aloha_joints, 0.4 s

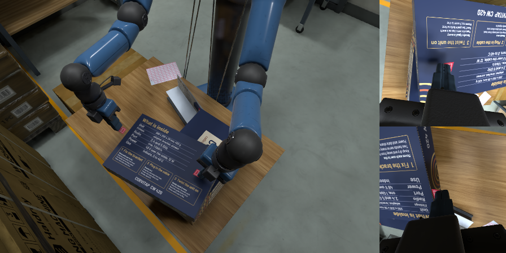R joints -17 55 49 14 -102 10, 673 24 999, -6 23 -97, 17 -96 -24, 0. L joints 22 42 76 23 -114 -12, 643 358 1019, 16 -32 -93, -3 -95 32, 0. Torso joints 695. Base. Camera 850 471 1694, -40 -31 -86, -59 80 -1
[0.386, 0.729, 1.326, 0.401, -1.989, -0.208, 0.00, -0.301, 0.952, 0.855, 0.250, -1.789, 0.176, 0.00, 0.695, 0.000, 0.000, 0.000]

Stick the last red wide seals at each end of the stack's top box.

[0.433, 0.855, 1.065, 0.360, -1.999, -0.175, 0.00, -0.335, 1.025, 0.744, 0.237, -1.715, 0.256, 0.00, 0.694, 0.000, 0.000, 0.000]
